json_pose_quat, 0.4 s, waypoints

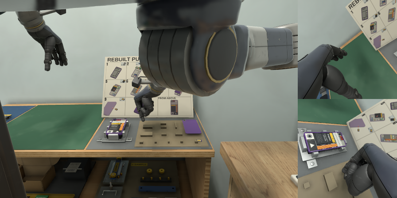R 500 -109 58, -1 0 -100, 74 67 -1, 0, tips 21 44 80, 17 48 125, 6 44 74, -10 40 66, -22 38 60. L 489 190 271, 0 0 -100, -100 0 0, 96, tips 15 12 123, 21 -106 124, 4 -106 125, -13 -107 122, -28 -104 102. Base. Camera -192 -174 362, 95 6 -31, 5 -100 -3
{"right": {"position": [0.500, -0.109, 0.058], "rotation": [0.004, -0.404, -0.915, 0.003], "gripper": 0.000, "thumb": [0.021, 0.044, 0.080], "index": [0.017, 0.048, 0.125], "middle": [0.006, 0.044, 0.074], "ring": [-0.010, 0.040, 0.066], "little": [-0.022, 0.038, 0.060]}, "left": {"position": [0.489, 0.190, 0.271], "rotation": [0.000, 0.707, -0.707, -0.001], "gripper": 0.096, "thumb": [0.015, 0.012, 0.123], "index": [0.021, -0.106, 0.124], "middle": [0.004, -0.106, 0.125], "ring": [-0.013, -0.107, 0.122], "little": [-0.028, -0.104, 0.102]}, "base": [0.000, 0.000, 0.000]}

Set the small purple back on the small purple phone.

{"right": {"position": [0.519, -0.141, 0.057], "rotation": [0.001, -0.255, -0.967, -0.001], "thumb": [0.021, 0.044, 0.081], "index": [0.017, 0.049, 0.125], "ring": [-0.010, 0.040, 0.067]}, "left": {"position": [0.490, 0.190, 0.271]}}
